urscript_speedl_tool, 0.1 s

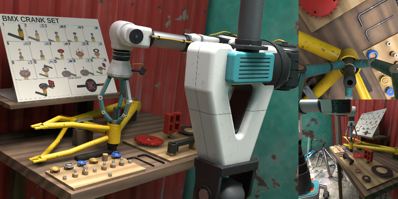R -72 410 1484, 0 100 -1, -22 -1 -98, 19, tips 0 -14 199, 14 9 199, -14 9 199. Base. Camera 531, 2 22 98, 99 -11 0

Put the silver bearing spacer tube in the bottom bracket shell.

speedl(in_tool([0.000, 0.000, 0.000, 0.00, 0.00, 0.00]), a=5)
rq_move(247)
set_thumb([0.000, -0.040, 0.010])
set_index([0.070, 0.040, 0.030])
set_middle([-0.070, 0.020, 0.030])
set_base([0.000, 0.000, 0.00])
